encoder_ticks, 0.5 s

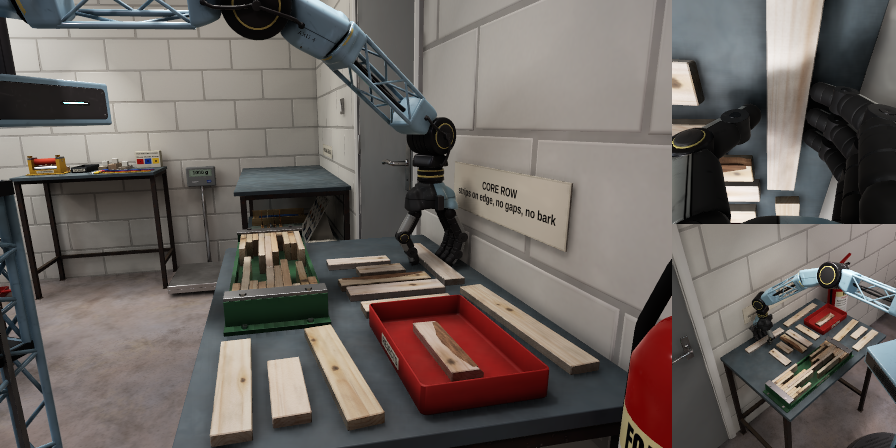R joints -24 84 27 49 -34 53 24, 788 498 23, 1 0 -100, 91 42 1, 51, tips 0 -38 176, 30 36 178, 0 36 178, -30 36 178. Torso joints 709. Camera 855 -524 336, -27 94 -22, 96 27 -3
1777,2999,2350,2605,1664,2650,2322,51,0,-38,176,30,36,178,0,36,178,-30,36,178,709

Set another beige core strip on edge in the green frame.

1776,3000,2349,2604,1663,2648,2323,30,0,-27,176,30,24,178,0,24,178,-30,25,178,709
